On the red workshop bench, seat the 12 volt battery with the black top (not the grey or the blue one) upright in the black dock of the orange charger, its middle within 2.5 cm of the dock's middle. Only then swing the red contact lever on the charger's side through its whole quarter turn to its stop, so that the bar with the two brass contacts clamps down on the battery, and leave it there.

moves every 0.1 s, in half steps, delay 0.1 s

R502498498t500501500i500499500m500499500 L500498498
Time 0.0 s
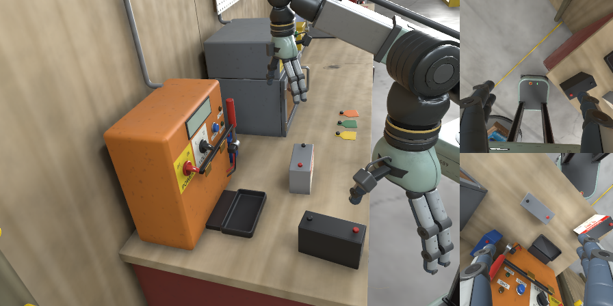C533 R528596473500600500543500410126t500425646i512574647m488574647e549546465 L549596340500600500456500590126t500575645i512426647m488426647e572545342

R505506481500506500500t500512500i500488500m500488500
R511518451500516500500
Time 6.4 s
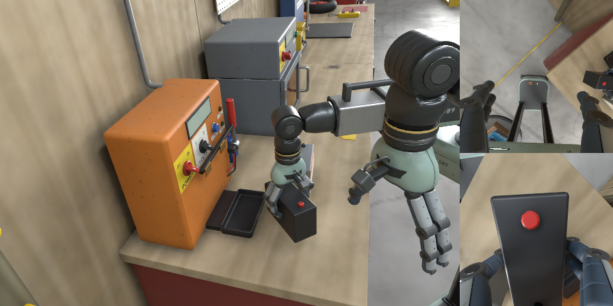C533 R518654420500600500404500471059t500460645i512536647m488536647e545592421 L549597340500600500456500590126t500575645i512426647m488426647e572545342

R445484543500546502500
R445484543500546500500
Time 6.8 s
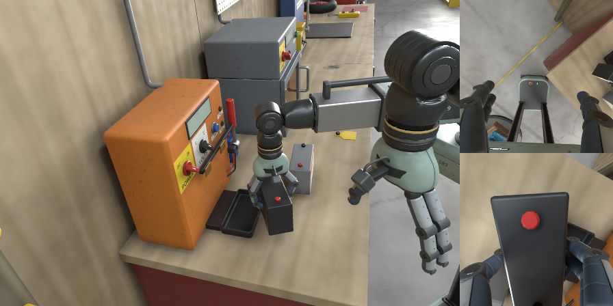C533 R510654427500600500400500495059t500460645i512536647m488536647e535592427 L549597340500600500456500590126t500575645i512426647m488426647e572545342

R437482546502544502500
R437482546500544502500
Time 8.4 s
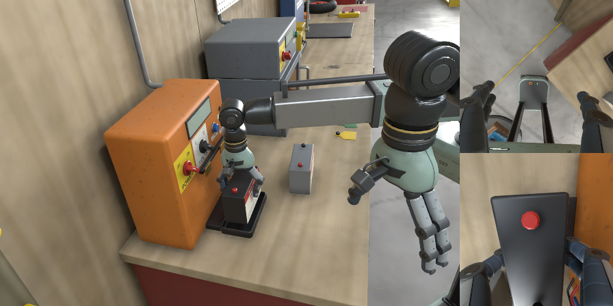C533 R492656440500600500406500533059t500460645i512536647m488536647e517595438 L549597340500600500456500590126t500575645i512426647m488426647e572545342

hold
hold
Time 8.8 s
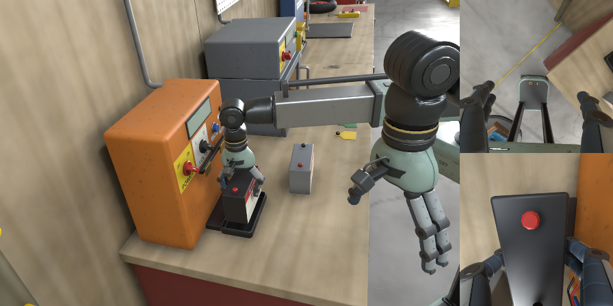C533 R492656440500600500406500533059t500460645i512536647m488536647e517594438 L549597340500600500456500590126t500575645i512426647m488426647e572545342

R498512500
R498524502
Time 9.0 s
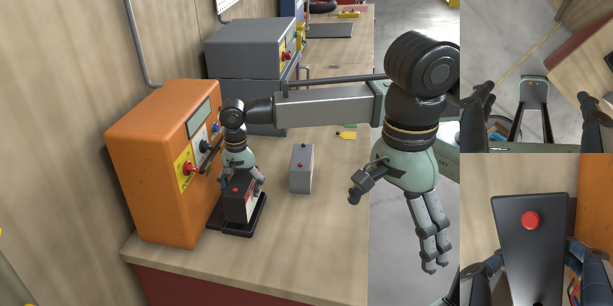C533 R492658440500600500406500533059t500460645i512536647m488536647e517596438 L549597340500600500456500590126t500575645i512426647m488426647e572545342

R498526500
R502522500
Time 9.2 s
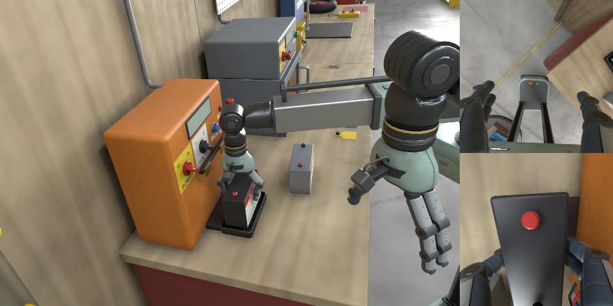C533 R491661441500600500406500533059t500460645i512536647m488536647e516599439 L549597340500600500456500590126t500575645i512426647m488426647e572545342

R504516499
R504504499
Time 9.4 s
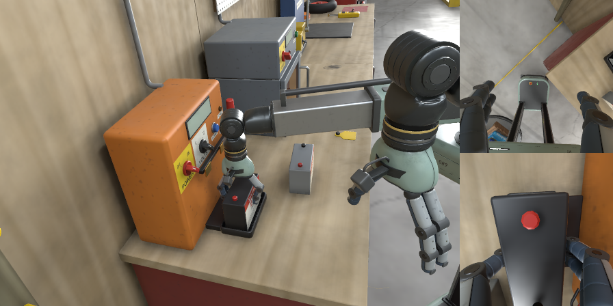C533 R491665440500600500406500533059t500460645i512536647m488536647e516602439 L549597340500600500456500590126t500575645i512426647m488426647e572545342

hold
hold
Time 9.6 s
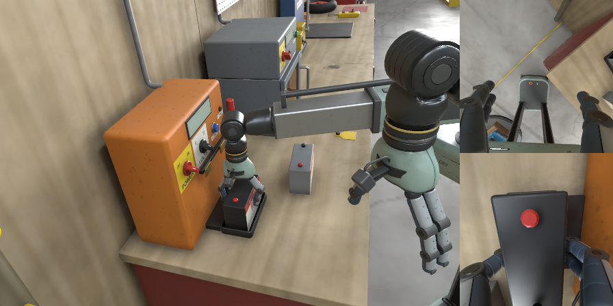C533 R491665440500600500406500533059t500460645i512535647m488535647e517602438 L549596340500600500456500590126t500575645i512426647m488426647e572545342

hold
R502502500t500524495i500481496m500481496
R500500500t500508499i500494499m500494499
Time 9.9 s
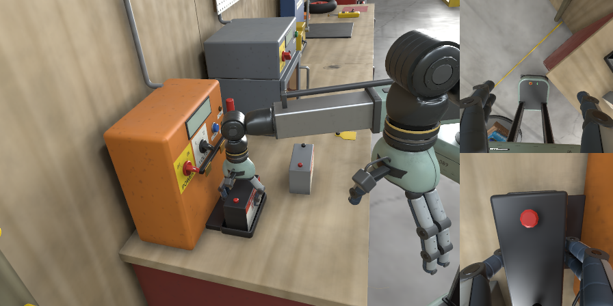C533 R491665440500600500406500533059t500459645i512535647m488535647e517602438 L549597340500600500456500590126t500575645i512426647m488426647e572545342

R500498500t500499500i500501500m500501500
R500492500t500497500i500504500m500504500
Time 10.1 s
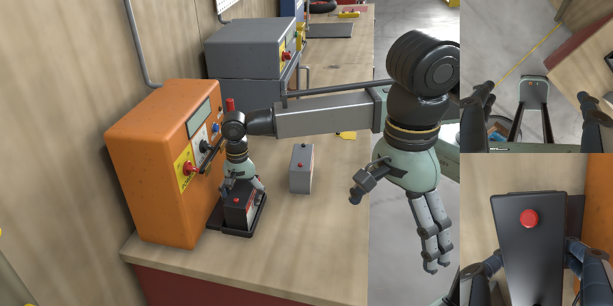C533 R491665440500600500406500533061t500458645i512536647m488536647e517602438 L549596340500600500456500590126t500575645i512426647m488426647e572545342

R502474500t500496500i500506500m500506500
R506450499500502502500t500491500i500513500m500513500
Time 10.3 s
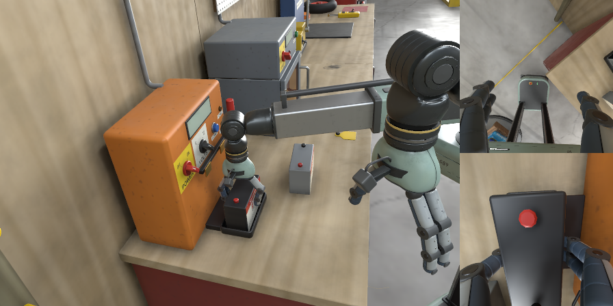C533 R491664441500600500406500533066t500455645i512538647m488538647e516601439 L549597340500600500456500590126t500575645i512426647m488426647e572545342

R510420500499512506500t500491500i500510500m500510500
R519396503496522513500t500497500
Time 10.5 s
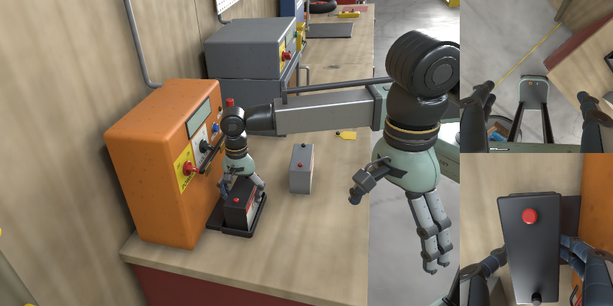C533 R492658441499600500406499534079t500450645i512546647m488546647e518597439 L549597340500600500456500590126t500575645i512426647m488426647e572545342

R538384517495530519500
R553382533496534523500
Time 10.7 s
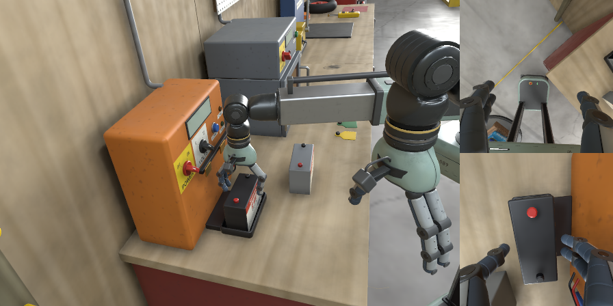C533 R494649441494600499409495542081t500449645i512548647m488548647e523589440 L549597340500600500456500590126t500575645i512426647m488426647e572545342

R562386549498536523500
R558388562500536522500t500501500
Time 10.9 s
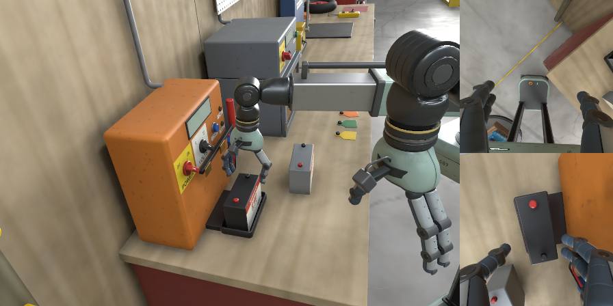C533 R499639445487599499415489551081t500450645i512548647m488548647e532581442 L549597340500600500456500590126t500575645i512426647m488426647e572545342

R547394577502536524500
R537398587502536524500
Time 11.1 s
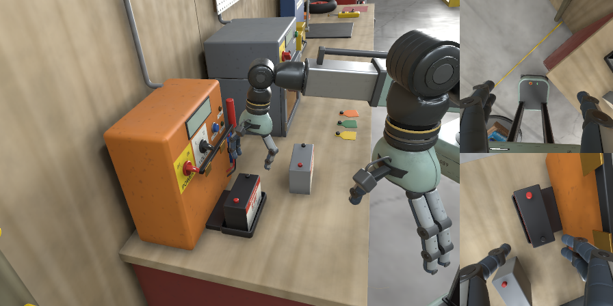C533 R503630451480598501422483560080t500451645i512548647m488548647e540575446 L549596340500600500456500590126t500575645i512426647m488426647e572545342

R528400594504536524500
R522402598504534522500
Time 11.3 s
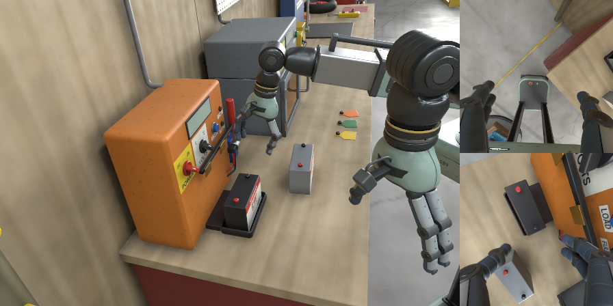C533 R505622459473596504430478567080t500451645i512548647m488548647e545569451 L549596340500600500456500590126t500575645i512426647m488426647e572545342

R511404600506530519500
R494410601505526515500
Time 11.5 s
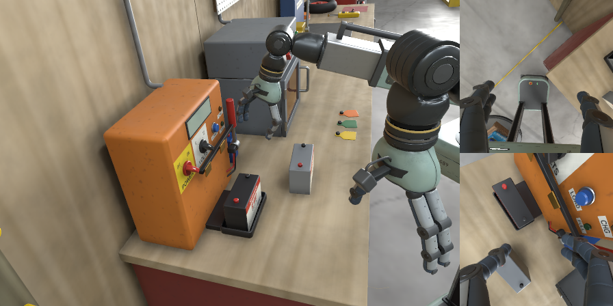C533 R507614467468594508438473573080t500451645i512548647m488548647e549563456 L549596340500600500456500590126t500575645i512426647m488426647e572545342

R463428594504516509500
R436448583503508506500
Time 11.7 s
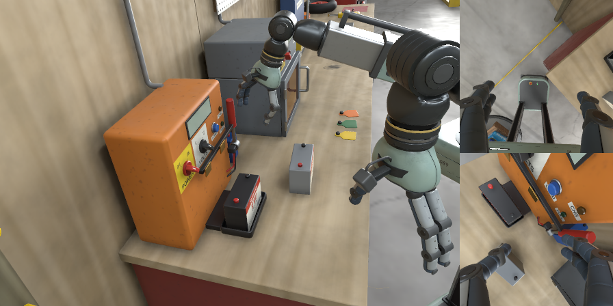C533 R505607476465593511444470577080t500451645i512548647m488548647e549558461 L549596340500600500456500590126t500575645i512426647m488426647e572545342

R422472561
R428488542
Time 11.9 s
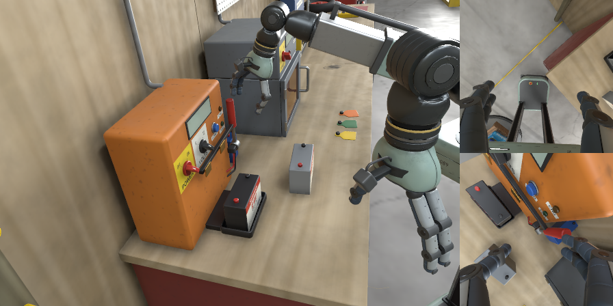C533 R497604483465593512445469577080t500451645i512548647m488548647e542555467 L549596340500600500456500590126t500575645i512426647m488426647e572545342

R451496521
hold
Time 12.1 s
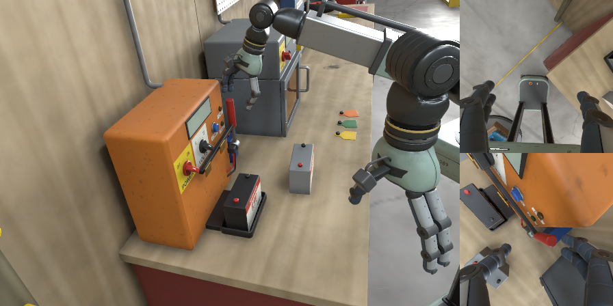C533 R492604485465593512444469577080t500451645i512548647m488548647e537555469 L549596340500600500456500590126t500575645i512426647m488426647e572545342

hold
hold
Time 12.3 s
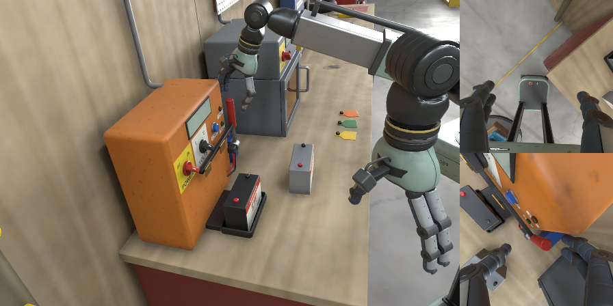C533 R492604485464593512445468577080t500451645i512548647m488548647e536555469 L549596340500600500456500590126t500575645i512426647m488426647e572545342

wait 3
R500500498
hold
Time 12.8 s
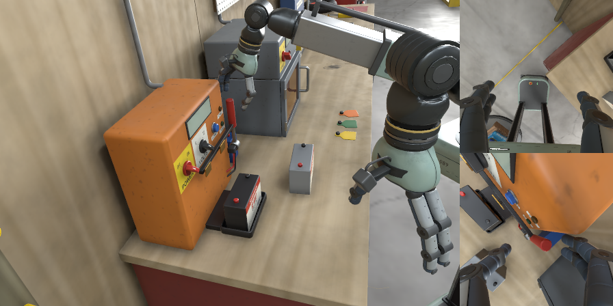C533 R492604485464593512445468577080t500451645i512548647m488548647e536555469 L549596340500600500456500590126t500575645i512426647m488426647e572545342

hold
R500500498
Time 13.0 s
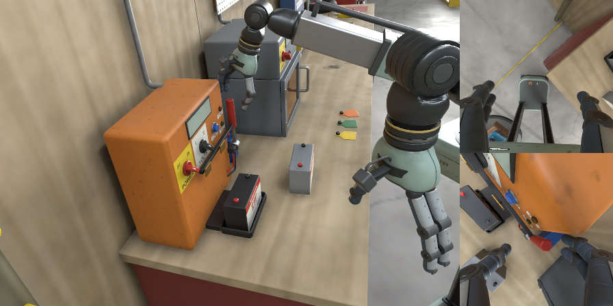C533 R492604485464593512445468577080t500451645i512548647m488548647e536555469 L549596340500600500456500590126t500575645i512426647m488426647e572545342

hold
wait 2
R502510498
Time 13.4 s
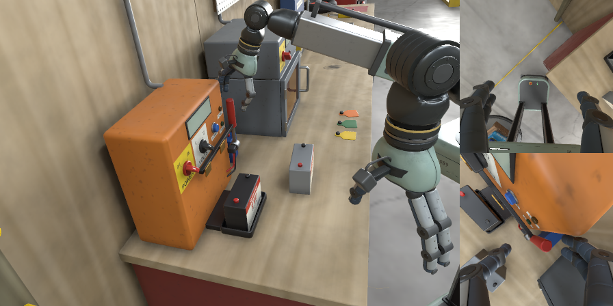C533 R492604485464593512445468577080t500451645i512548647m488548647e536555469 L549596340500600500456500590126t500575645i512426647m488426647e572545342

R502524498
R502538498
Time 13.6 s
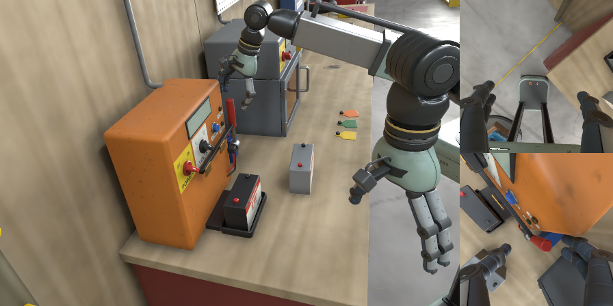C533 R492605485464593512445468577080t500451645i512548647m488548647e536557469 L549596340500600500456500590126t500575645i512426647m488426647e572545342

R500540498
R502538498
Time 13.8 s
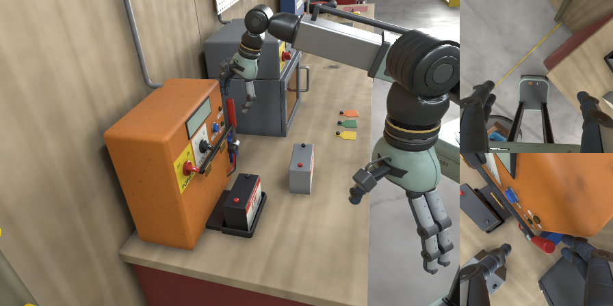C533 R492609485464593512444468577080t500451645i512548647m488548647e536560469 L549596340500600500456500590126t500575645i512426647m488426647e572545342

R505534495
R517524491500500498500
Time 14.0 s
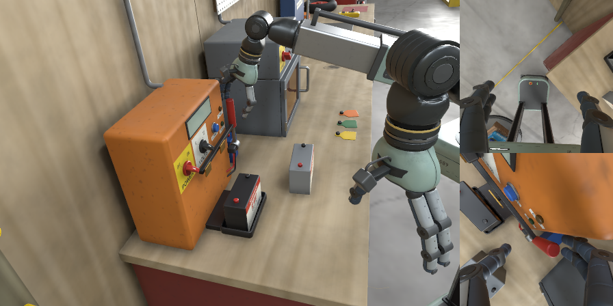C533 R492612485465593512444468577080t500451645i512548647m488548647e537563469 L549596340500600500456500590126t500575645i512426647m488426647e572545342

R530512484499500496500
R549504479497500493500
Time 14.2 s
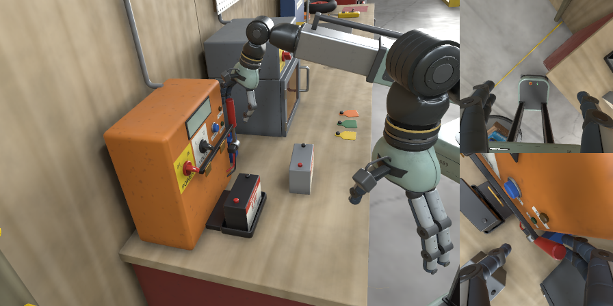C533 R494614484465593512444469577081t500451645i512548647m488549647e538564468 L549596340500600500456500590126t500575645i512426647m488426647e572545342

R565500476496500491500
R578504471495500487500i500497500
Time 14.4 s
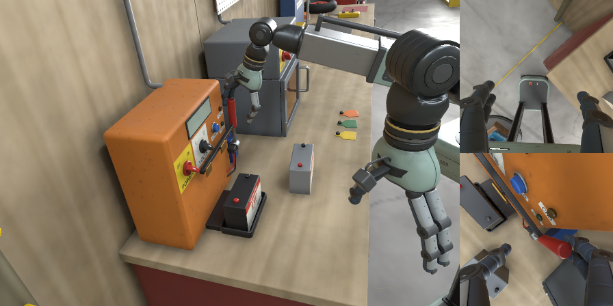C533 R498615482467594511443471577084t500451645i512552646m488551647e541564467 L549596340500600500456500590126t500575645i512426647m488426647e572545342

R588510469495500485500i500495500m500496500
R589522467495500483500i500494500 L502498498
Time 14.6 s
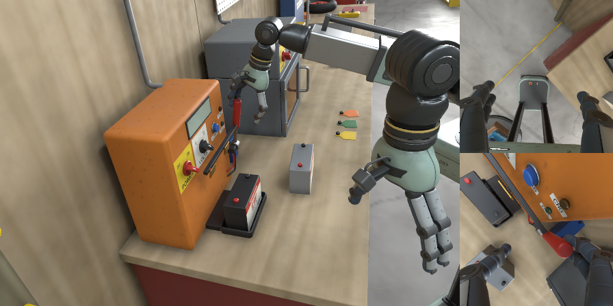C533 R504615480470595511443473577083t500451645i512552646m488551647e546564465 L549596340500600500456500590126t500575645i512426647m488426647e572545342

R587532467493500483500i500494500m500496500
R582542468493500483500m500496500
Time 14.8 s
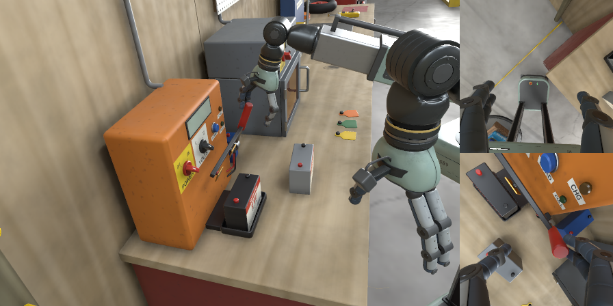C533 R511617478474596509442477578081t500451645i512549646m488549647e551566464 L549596340500600500456500590126t500575645i512426647m488426647e572545342

R576550470492500481500
R568560471494500481500
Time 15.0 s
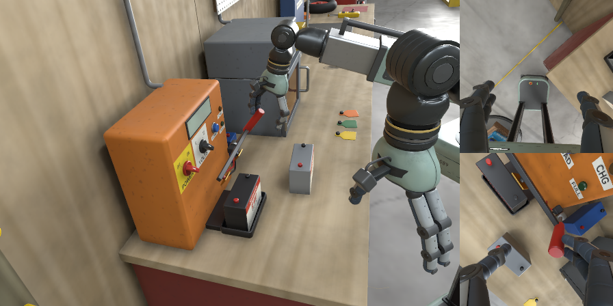C533 R518621475479598507441482578080t500451645i512547646m488548647e555569462 L549596340500600500456500590126t500575645i512426647m488426647e572545342

R558568473494500481500i500501500
R546572475495500483500i500502500
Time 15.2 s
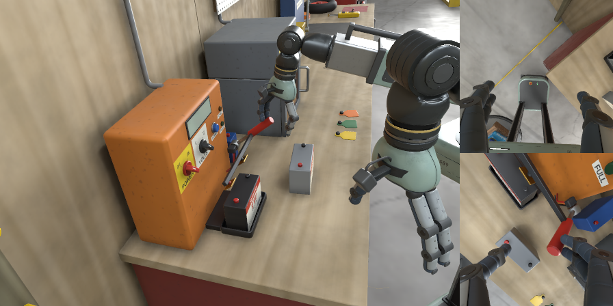C533 R525628472486599505440487579079t500451645i512546646m488547647e557573461 L549596340500600500456500590126t500575645i512426647m488426647e572545342

R537572479495500485500
R525564483496500489500
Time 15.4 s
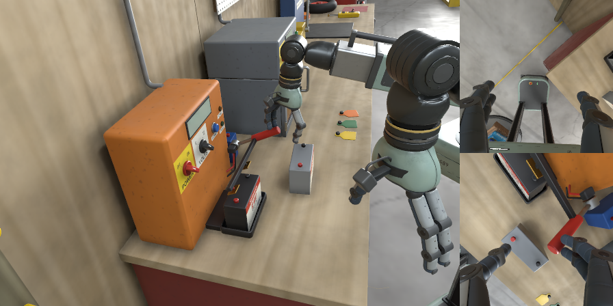C533 R529634470490599503439492579079t500451645i512547646m488546647e558578460 L549596340500600500456500590126t500575645i512426647m488426647e572545342

R518556488m500501500
R511544492m500502500
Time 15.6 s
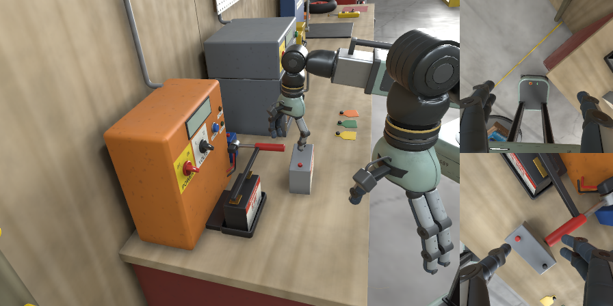C533 R530638469493600503439494579079t500451645i512547646m488546647e558582460 L549596340500600500456500590126t500575645i512426647m488426647e572545342

R507532495
hold
